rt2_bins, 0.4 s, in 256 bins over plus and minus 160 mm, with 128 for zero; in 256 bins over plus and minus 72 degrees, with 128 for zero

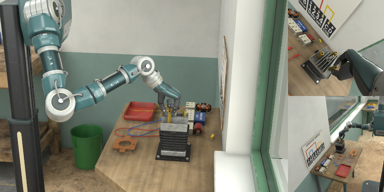R 514 -169 183, 0 -1 -100, 98 19 0, 1, tips 16 35 124, 17 59 125, 6 44 68, -10 40 60, -21 40 54. Base. Camera 475 -1678 829, -3 93 -36, 100 4 0

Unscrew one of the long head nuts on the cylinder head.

0 129 128 128 128 128 212 255 128 128 128 128 127 127 128 128 125 128 129 127 128 129 126 128 128 128
